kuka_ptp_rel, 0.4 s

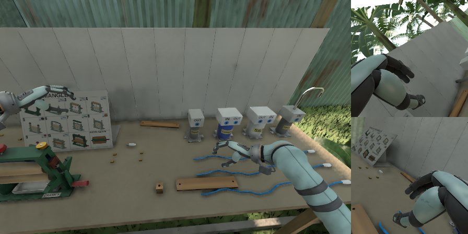R joints 13 46 0 119 98 -69 24, 445 -207 149, 5 58 -81, 85 40 33, 41, tips 13 13 104, 18 66 105, 3 66 105. L joints 38 72 -7 87 144 -57 -31, 563 327 343, 43 -56 -71, -50 50 -70, 36, tips 13 -15 104, 18 -64 105, 3 -63 105. Torso joints 274. Base. Camera 132 -11 578, 81 -7 -58, -8 -100 0

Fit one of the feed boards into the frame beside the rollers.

R: PTP_REL {A1 -0.01, A2 0.01, A3 -0.02, A4 0.14, A5 -0.10, A6 0.00, A7 0.13}
R: GRIP(40.9)
L: PTP_REL {A1 -0.13, A2 0.04, A3 0.13, A4 0.03, A5 0.10, A6 -0.04, A7 -0.05}
L: GRIP(36.0)
SET_base({forward 0.1, left -32.3, turn_left 0.00})
